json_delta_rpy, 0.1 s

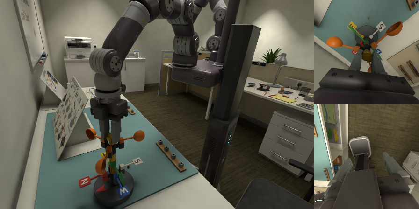R 303 -170 344, 0 0 -100, 0 -100 0, 94. L -1 671 237, -1 1 -100, -95 -30 1, 29. Base. Camera -361 903 528, 58 -72 -39, -76 -65 6

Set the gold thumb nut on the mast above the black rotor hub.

{"left": {"position": {"x": -0.6, "y": -0.4, "z": -0.1}, "rotation": {"roll": 0.1, "pitch": 0.1, "yaw": -11.8}, "grip": 0.27}}
